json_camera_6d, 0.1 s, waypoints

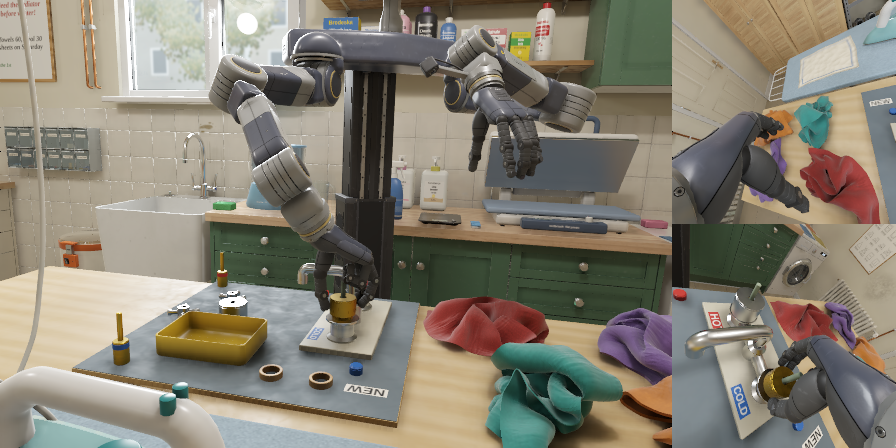R 11 127 770, -3 98 18, 90 -5 43, 48, tips 14 16 124, 24 79 125, 6 79 125, -10 41 57, -22 41 51. L 264 -95 779, -2 98 19, -28 -19 94, 96, tips 15 12 123, 21 -106 124, 4 -106 125, -13 -107 122, -28 -104 102. Base. Camera 352, 3 -98 -18
{"right": {"position": [0.011, 0.127, 0.770], "rotation": [-0.433, -0.180, 0.883, 0.901, -0.051, 0.431], "gripper": 0.048, "thumb": [0.014, 0.016, 0.124], "index": [0.024, 0.079, 0.125], "middle": [0.006, 0.079, 0.125], "ring": [-0.010, 0.041, 0.057], "little": [-0.022, 0.041, 0.051]}, "left": {"position": [0.264, -0.095, 0.779], "rotation": [-0.960, 0.029, -0.280, -0.281, -0.185, 0.942], "gripper": 0.096, "thumb": [0.015, 0.012, 0.123], "index": [0.021, -0.106, 0.124], "middle": [0.004, -0.106, 0.125], "ring": [-0.013, -0.107, 0.122], "little": [-0.028, -0.104, 0.102]}, "base": [0.000, 0.000, 0.000]}

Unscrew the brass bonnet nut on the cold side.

{"right": {"position": [0.012, 0.126, 0.769], "rotation": [0.239, -0.175, 0.955, 0.971, 0.070, -0.230], "gripper": 0.049, "thumb": [0.014, 0.015, 0.124], "index": [0.024, 0.080, 0.125], "middle": [0.006, 0.079, 0.125], "ring": [-0.010, 0.041, 0.064], "little": [-0.021, 0.039, 0.056]}, "left": {"position": [0.265, -0.096, 0.779], "rotation": [-0.959, 0.028, -0.281, -0.281, -0.184, 0.942], "gripper": 0.096, "thumb": [0.015, 0.012, 0.123], "index": [0.021, -0.106, 0.124], "middle": [0.004, -0.106, 0.125], "ring": [-0.013, -0.107, 0.122], "little": [-0.028, -0.104, 0.102]}, "base": [0.000, 0.000, 0.000]}
